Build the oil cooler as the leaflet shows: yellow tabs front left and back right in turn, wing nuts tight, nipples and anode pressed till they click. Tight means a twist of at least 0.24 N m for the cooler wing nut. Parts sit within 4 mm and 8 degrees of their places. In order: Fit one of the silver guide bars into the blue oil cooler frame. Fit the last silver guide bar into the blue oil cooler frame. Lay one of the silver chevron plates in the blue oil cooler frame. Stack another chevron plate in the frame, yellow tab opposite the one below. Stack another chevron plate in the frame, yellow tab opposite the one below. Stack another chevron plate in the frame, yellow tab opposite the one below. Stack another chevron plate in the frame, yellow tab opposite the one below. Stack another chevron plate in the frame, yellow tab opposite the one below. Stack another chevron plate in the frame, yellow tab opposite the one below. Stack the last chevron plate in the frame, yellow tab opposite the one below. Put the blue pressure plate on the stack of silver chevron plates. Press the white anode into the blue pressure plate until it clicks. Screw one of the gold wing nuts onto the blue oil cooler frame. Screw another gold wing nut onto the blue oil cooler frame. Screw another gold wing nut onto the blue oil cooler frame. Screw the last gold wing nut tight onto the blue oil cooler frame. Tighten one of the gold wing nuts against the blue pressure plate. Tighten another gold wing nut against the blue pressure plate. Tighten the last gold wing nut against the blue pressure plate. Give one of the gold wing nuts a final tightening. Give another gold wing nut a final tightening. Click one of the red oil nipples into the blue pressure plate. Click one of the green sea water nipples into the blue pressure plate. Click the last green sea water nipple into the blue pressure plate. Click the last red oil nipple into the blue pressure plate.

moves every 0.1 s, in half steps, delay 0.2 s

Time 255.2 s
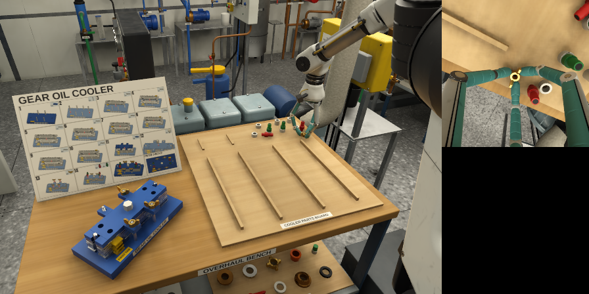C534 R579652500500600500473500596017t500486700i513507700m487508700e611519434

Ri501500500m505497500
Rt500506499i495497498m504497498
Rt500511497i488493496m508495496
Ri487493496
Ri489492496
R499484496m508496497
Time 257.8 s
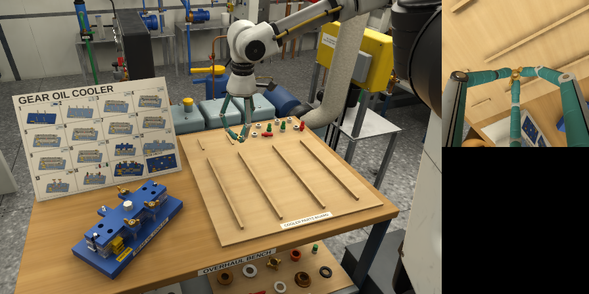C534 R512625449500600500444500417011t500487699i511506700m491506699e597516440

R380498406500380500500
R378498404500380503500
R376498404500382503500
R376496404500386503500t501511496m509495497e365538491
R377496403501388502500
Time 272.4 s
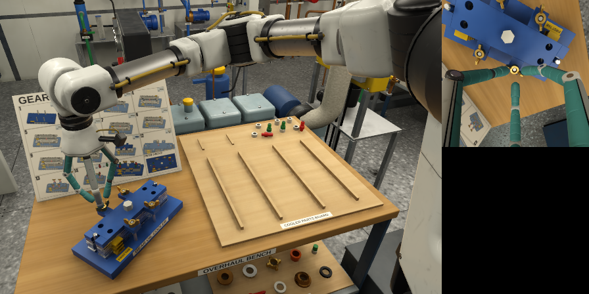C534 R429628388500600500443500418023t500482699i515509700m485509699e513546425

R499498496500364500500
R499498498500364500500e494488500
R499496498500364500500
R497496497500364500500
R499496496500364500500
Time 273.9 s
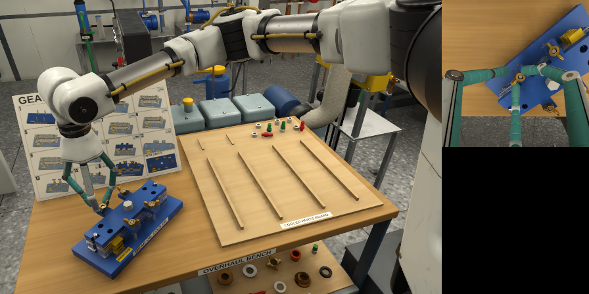C534 R427633389500600500596500471023t500482699i516508700m484510699e511543424

R511498501500636500500i500503500m501498500
R513498499500636500500
R511498498500636500500i500504500
R513498497500636500500e508510503
R510498494500636500500m501499500e508508503
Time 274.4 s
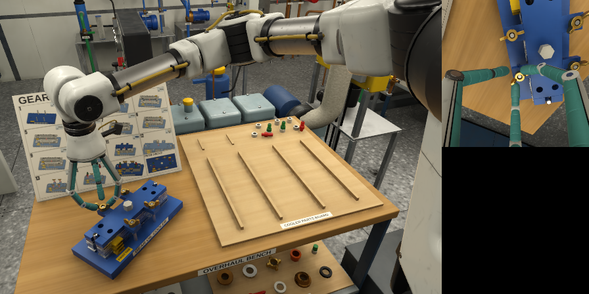C534 R429633390500600499522499403023t500482699i516507699m484509700e513546425

R511496491502636499500i500505501e506508500
R509496489500636500500e504514499
R508498488500636500500i500505501e503514497
R505498488500636500500e503514497
R502498487500636500500e498514494
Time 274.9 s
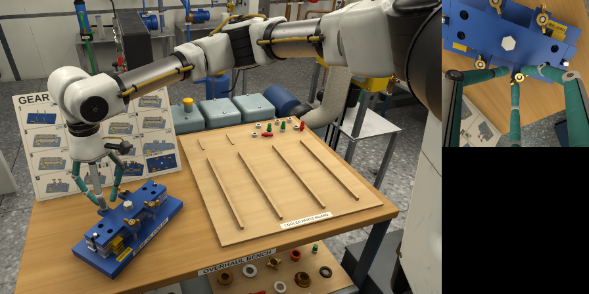C534 R431633389500600500426500432023t500482699i515508699m484509700e515548426

R501498489500636500500
R499498487500636500500
R498496489500636500500i501504501
R496498490500636500500
R495498491500636500500m501499499e495516491
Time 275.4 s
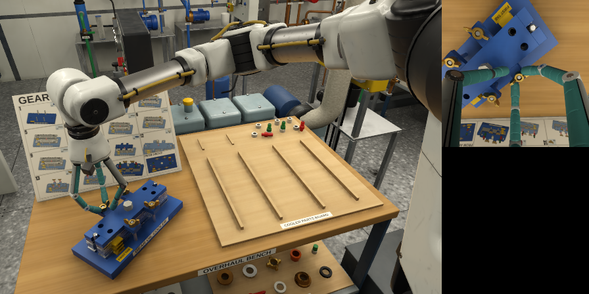C534 R432633387500600500405500530023t500482699i515509699m484509700e515551424

R493498492500636500500e495514491
R493498495500636500500i501503500e495514491
R492498497500636500500e495518488
R492498499502636499500e498518489
R493498501502634499500i500502500m501497499
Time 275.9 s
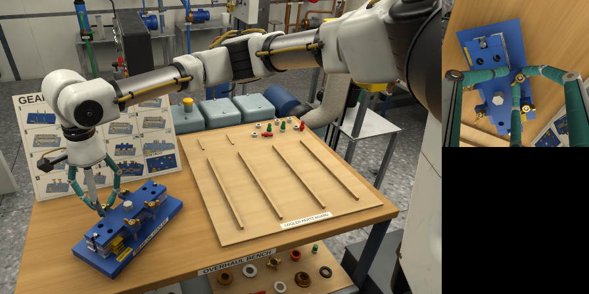C534 R430633386500600500479500598025t500482699i516510700m484510700e514555422

R496498501501606502500m501497499
R500498500501562502500
R502496499i499501500m501497500
hold
hold
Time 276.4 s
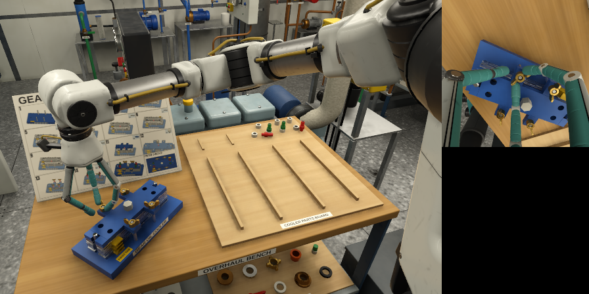C534 R428633386500600500562500579024t500482699i517510700m485510699e514559420

R502494496500496500500
R505482496500476500500i498501500
R505470496500450500500
R504468499500416500500i498500500
R504478499500388500500i500499500e499474511
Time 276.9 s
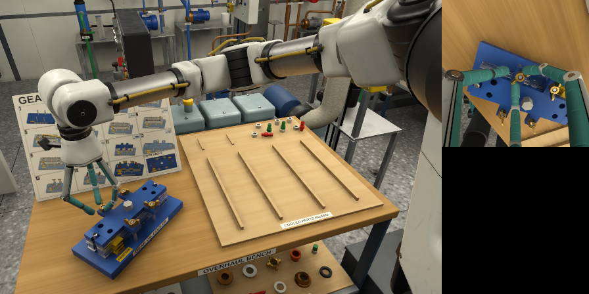C534 R428632386500600500560500580024t500482699i516510700m484509700e514559420

R504490502500372500500i501498500m500501500e499474511
R503494503500366500500m499502500e498476510
R504496502500364500500
R503496500500364500500
R504498499500364500500
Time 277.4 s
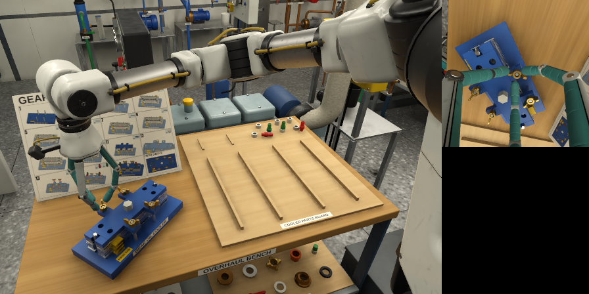C534 R429629387500600500482500598023t500482699i516509700m485508699e514554422

R504498502500364500500e501482507
R504498502500364500500
R504496502500364500500
R504496502500364500500
R504498502500364500500
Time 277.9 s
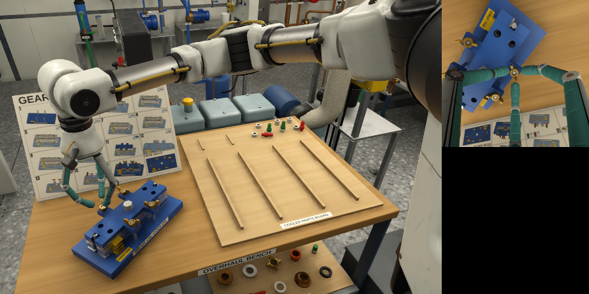C534 R429629387500600500406500533023t500482699i516509700m484509699e514550424

R504498502500364500500e500484506
R504498502500364500500
R503496500500364500500
R504498502500364500500
R504496502500364500500e501486504
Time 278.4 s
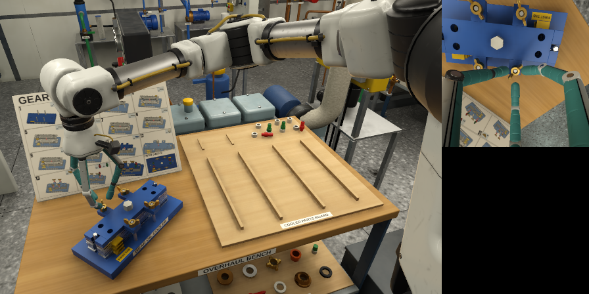C534 R430628388500600500425500434023t500482699i516509700m484509699e514547425

R504496502500364500500
R504496502501364502500
R503496500501364502500
R504498502500362500500e501486504
R503498500500362500500
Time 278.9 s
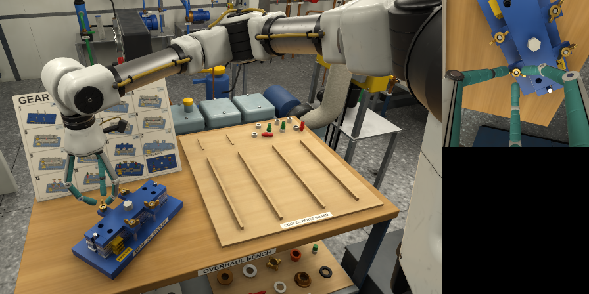C534 R430628389500600500520500402023t500482699i516509700m484509699e514544426

R504498502500364500500
R503496500500370500500
R503500500500392500500
R502504499500420500500
R503518497500454500500
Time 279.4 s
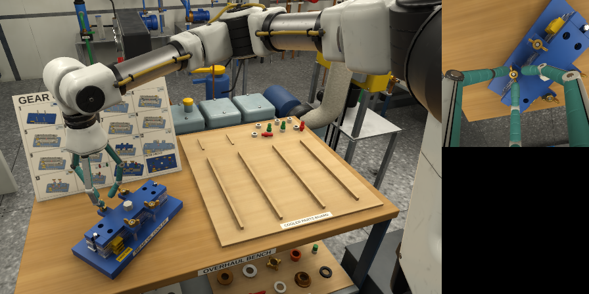C534 R430628390500600500595500469023t500482699i516509700m484509699e514542426

R503526497500488500500
R506522495500542500500e502508499
R508510493501592502500e504504502
R508500491501622502500
R506498489501632502500
